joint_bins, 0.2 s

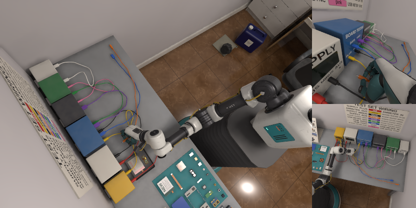R joints 28 7 76 -28 -76 94, 586 -381 47, 41 6 -91, 7 -100 -3, 0, tips 19 35 106, 19 55 108, 7 45 62, -10 43 56, -22 41 51. Torso joints 334. Base. Camera 691 -297 1118, -32 -13 -94, -79 59 18

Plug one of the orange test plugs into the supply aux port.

146 130 102 143 129 141 0 128 128 128 128 127 128 128 128 128 128 128 128 128 128 128 128 128 128 128
